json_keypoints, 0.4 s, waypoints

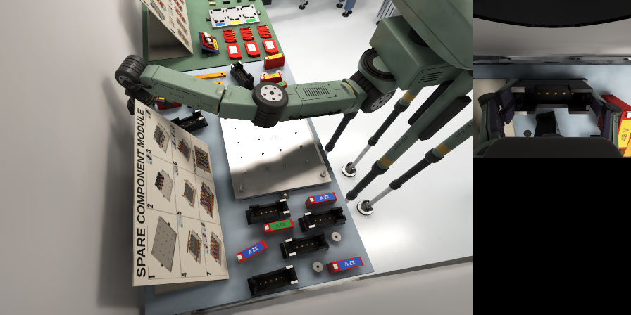R 930 -68 885, 8 0 -100, 0 -100 0, 105. Base. Camera 734 491 1596, -8 -48 -87, -98 19 -2
{"arm": {"points": [920.3, -68.2, 1005.1, 930.2, -5.7, 885.4, 929.9, -131.2, 885.6]}, "base": [0.0, 0.0, 0.000]}

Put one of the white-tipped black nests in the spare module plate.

{"arm": {"points": [907.1, -68.5, 1062.7, 909.9, -10.1, 943.0, 923.3, -125.2, 943.2]}, "base": [-0.2, 0.1, 0.000]}
